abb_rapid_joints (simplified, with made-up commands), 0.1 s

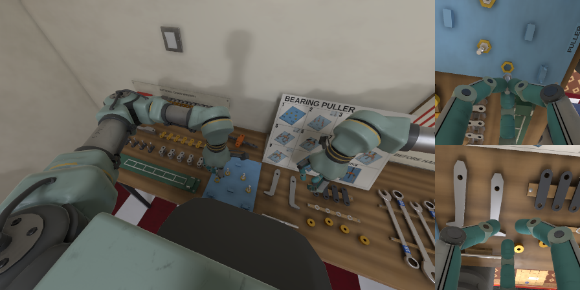R joints 106 43 -114 119 -112 86 -16, 440 -198 100, 0 0 -100, -43 -90 0, 23, tips 0 -19 147, 17 10 147, -16 10 147. L joints 81 35 -86 129 -135 115 -86, 382 123 84, 0 0 -100, -78 -62 0, 2, tips 0 9 146, 8 -4 146, -8 -5 146. Torso joints 331. Base. Head 19 48. Camera 115 25 564, 62 22 -76, 33 -94 -1
T_ROB_R: MoveAbsJ [105.8,42.8,-114.1,119.3,-111.9,86.3,-15.9], v10, fine, tool0;
T_ROB_R: g_MoveTo 22.5;
T_ROB_R: Set_thumb [0.0,-19.0,146.7];
T_ROB_R: Set_index [17.1,9.7,146.6];
T_ROB_R: Set_middle [-16.5,9.8,146.7];
T_ROB_L: MoveAbsJ [81.3,35.2,-86.1,129.4,-135.3,114.8,-85.7], v10, fine, tool0;
T_ROB_L: g_MoveTo 2.4;
T_ROB_L: Set_thumb [0.0,9.0,145.8];
T_ROB_L: Set_index [8.0,-4.5,146.1];
T_ROB_L: Set_middle [-8.3,-4.8,146.2];
Set_torso [331.4];
Set_base [0.0,0.0,0.0];
Set_head [19.2,48.4];

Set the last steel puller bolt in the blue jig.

T_ROB_R: g_MoveTo 22.7;
T_ROB_R: Set_thumb [0.0,-18.2,146.2];
T_ROB_R: Set_index [17.1,9.8,146.6];
T_ROB_R: Set_middle [-16.5,9.9,146.7];
T_ROB_L: MoveAbsJ [78.2,35.5,-86.4,129.4,-138.6,114.0,-80.2], v150, fine, tool0;
T_ROB_L: g_MoveTo 0.0;
T_ROB_L: Set_thumb [0.0,0.3,141.1];
T_ROB_L: Set_index [-1.3,1.8,140.1];
T_ROB_L: Set_middle [2.1,0.9,140.1];
